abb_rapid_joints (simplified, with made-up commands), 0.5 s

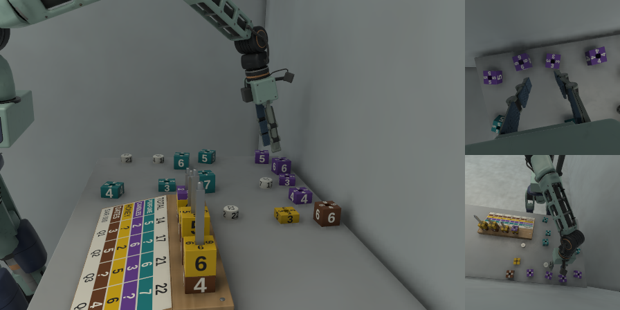R joints 13 63 40 70 -50 48 35, 715 93 914, 26 1 -97, 3 -100 -1, 58. Torso joints 416. Base. Camera 308 -993 1197, 25 93 -27, 97 -25 4
MoveAbsJ [13.3,62.8,40.2,70.4,-50.3,48.1,34.7], v10, fine, tool0;
g_MoveTo 57.8;
Set_torso [416.2];
Set_base [0.0,0.0,0.0];

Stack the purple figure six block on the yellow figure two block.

MoveAbsJ [4.5,72.4,40.6,53.4,-53.1,50.7,32.8], v200, fine, tool0;
Set_base [0.0,-0.1,0.0];
